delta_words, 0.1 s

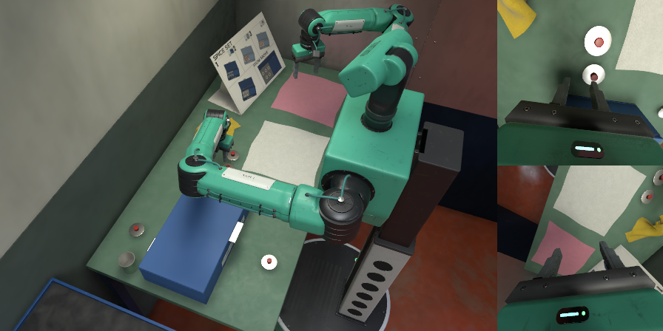R 210 955 1206, 1 100 -1, -95 1 -31, 73. L -123 1213 1007, 0 100 -1, 93 0 -37, 38. Base. Camera 2135, -1 78 62, 100 1 0

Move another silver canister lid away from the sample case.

R right 0 tipaway 0 L left 42 up 2 away 14 B500500500
